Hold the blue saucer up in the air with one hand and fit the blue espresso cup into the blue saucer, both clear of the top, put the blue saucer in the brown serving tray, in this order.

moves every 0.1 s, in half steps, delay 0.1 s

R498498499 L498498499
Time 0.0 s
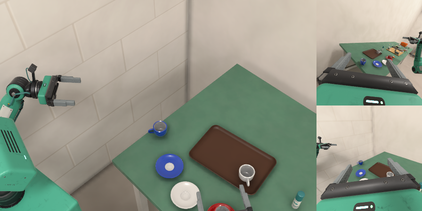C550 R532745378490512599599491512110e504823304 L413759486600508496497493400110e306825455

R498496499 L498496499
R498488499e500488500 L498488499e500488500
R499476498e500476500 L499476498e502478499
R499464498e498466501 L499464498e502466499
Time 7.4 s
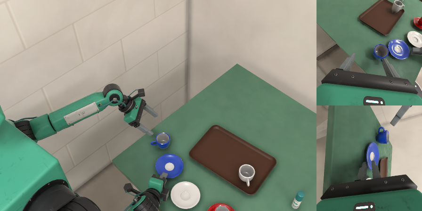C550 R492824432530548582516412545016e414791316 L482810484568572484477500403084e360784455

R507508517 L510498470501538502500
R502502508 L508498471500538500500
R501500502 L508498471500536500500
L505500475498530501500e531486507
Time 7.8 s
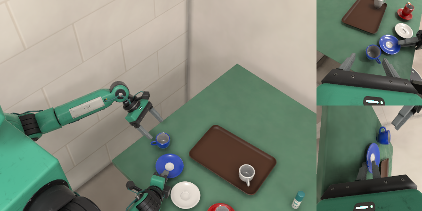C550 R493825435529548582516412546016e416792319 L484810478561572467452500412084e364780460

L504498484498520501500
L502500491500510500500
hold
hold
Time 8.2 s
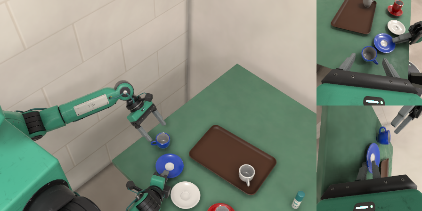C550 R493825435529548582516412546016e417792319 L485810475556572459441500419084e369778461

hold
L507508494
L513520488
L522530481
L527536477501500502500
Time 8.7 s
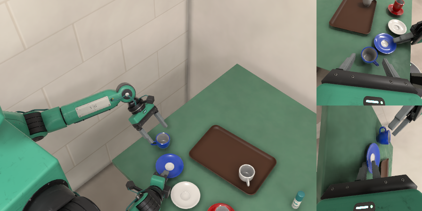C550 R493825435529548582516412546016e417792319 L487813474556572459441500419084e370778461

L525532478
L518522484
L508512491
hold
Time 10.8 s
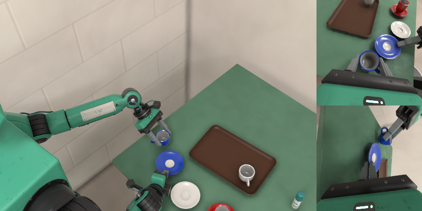C550 R493821436527549583515413547003e417792319 L492814470557573462445499417057e374778459

R510432541502474499500e579520520 L514392492500470500500e502500499
R517446556500470500500e603522530 L520398490500466500500e510500497
R521458563499468498500e610516540 L525420486500464500500e517502489
R519464563499470498500 L526444484500468500500e523504481
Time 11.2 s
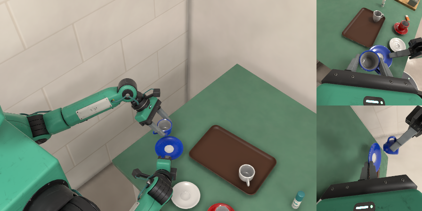C550 R496809446510549587506413549003e432796323 L495793469564573475465500406057e374779458

R512472548502478499500 L522482481500478500500
R509480529502486499500 L516512483500488500500
R502490512500492500500 L507518489
hold
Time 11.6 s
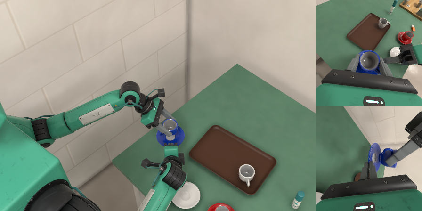C550 R499804455498549587498413549003e448797331 L500791466566573485478499402057e377780454

hold
hold
hold
L496508499
L494518500
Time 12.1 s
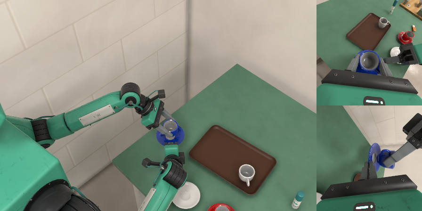C550 R498804455497549587498413549003e449797331 L500792466567573485478499402057e377780453

L496522499
L498518501
L498510499
L498502499
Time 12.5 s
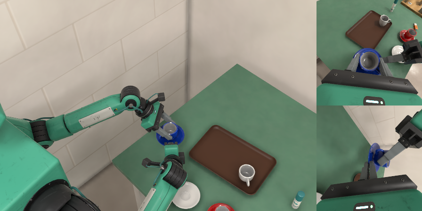C550 R498804455497549587498413549003e449797331 L500796466567573484478499402057e376781453

R500496500502500499500
hold
L498498499502500499514
R498496499
L498498499500500500500
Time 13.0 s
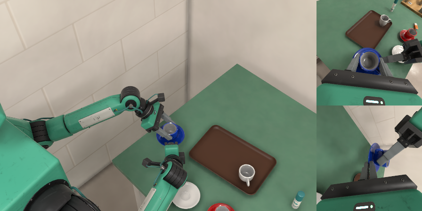C550 R499804455497549587498413549003e449797331 L500796466567573485478500402061e376781453

hold
hold
hold
L486482502
L471462507
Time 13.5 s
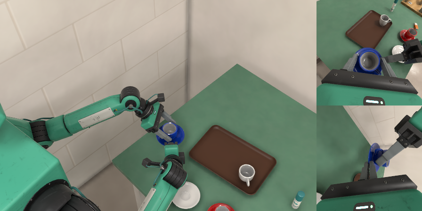C550 R499804455497549587498413549003e449797331 L500796466567573485478500402071e376781453

L451438517
R499496498 L435424528e467492529
R514498498502502499500 L425422541e460490535
R532502497500506500500 L424432548e457488538
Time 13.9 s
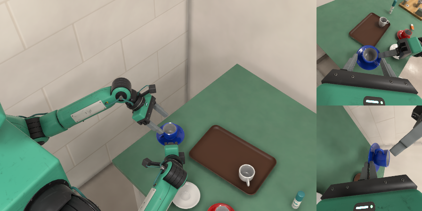C550 R499804455497549587498413549003e449797331 L491785469567573485478500402071e370780457

R561508494500512500500 L440448543
R585510491500516500500e532496518 L457464532
R601512489498518501500e538496522 L477482515
R605512488498518501500e541494525
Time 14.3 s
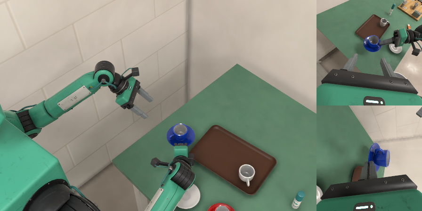C550 R510806454504550587501413550003e454796333 L478774478567573485478500402071e362778463

R601516489498518501500e542494523
R595518489498518501500e540492522
R580524489500516500500e533492519
R564530491500512500500e526494517
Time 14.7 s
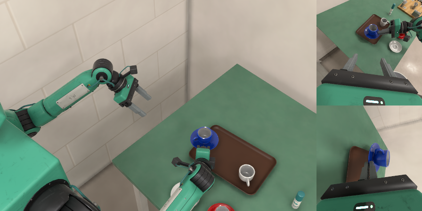C550 R532810453514552585509414551003e462795338 L477774478567573485478500402071e361778464

R546540495500510500500
R534542496499508498500
R524538495499506498500
R515528495 L498496499
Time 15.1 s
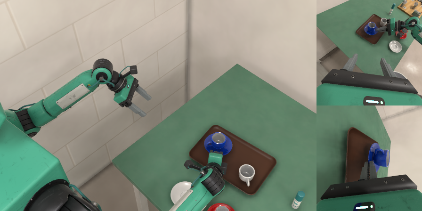C550 R543818452520552583513415550003e466794340 L477774478567573485478500402071e361778464

R505516496
hold
R498498499
hold
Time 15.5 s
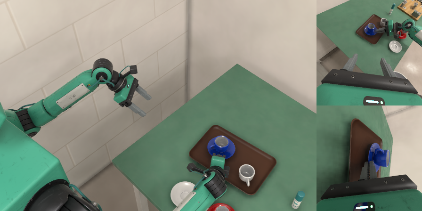C550 R546823452522552582513415551003e468794340 L477773478567573485478500402071e361778464

hold
hold
R498494499
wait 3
R498502501
R498508501
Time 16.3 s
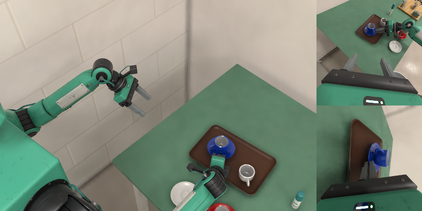C550 R546822452522552582513415551003e468794340 L477773478567573485478500402071e361778464

R498510499
R498510499
R498506499e497498509
Re497500509
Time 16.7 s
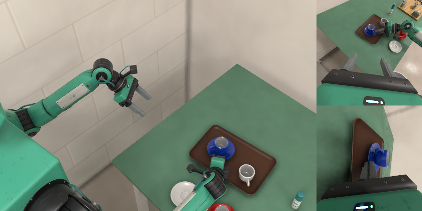C550 R546825452522552583513415550003e468794340 L477773478567573485478500402071e361778464

hold
hold
R498496499498500501510
R498494499
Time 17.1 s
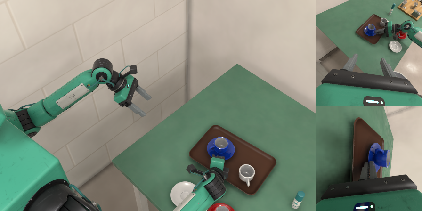C550 R546825452522551583513414550003e467794340 L477773478567573485478500402071e361778464

hold
hold
hold
hold
R495490485
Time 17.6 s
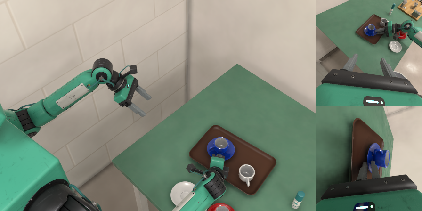C550 R545824452522552583513415550013e467794341 L477773478567573485478500402071e361778464

R491476471
R489452455
R487432448e487504462
R483422444e485502463
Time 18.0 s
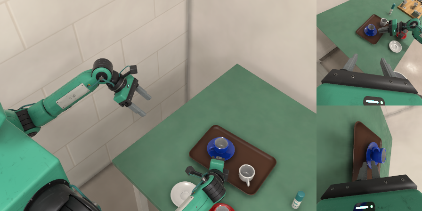C550 R544818445522552582513415551013e465795336 L477773478567573485478500402071e361778464

R483418449e490502465
R487432458
R491454471
R496476487
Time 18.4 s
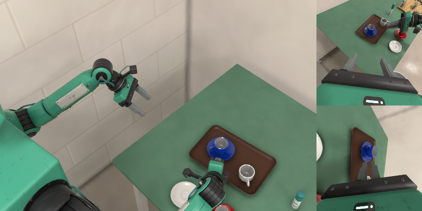C550 R541803435522552582513415551013e463795328 L477773478567573485478500402071e361778464

hold
hold
R498498499
hold
hold
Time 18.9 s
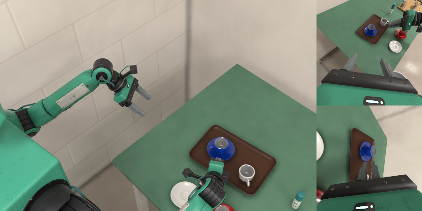C550 R541802434522552582513415551013e463795326 L477773478567573485478500402071e361778464

hold
hold
hold
hold
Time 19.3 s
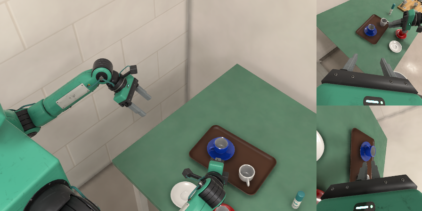C550 R541802434522552583513415551013e463795326 L477773478567573485478500402071e361778464

hold
hold
hold
hold
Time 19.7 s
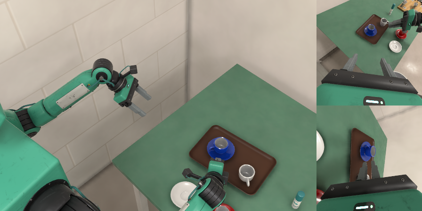C550 R541802434522552583513415551013e463795326 L477773478567573485478500402071e361778464

done
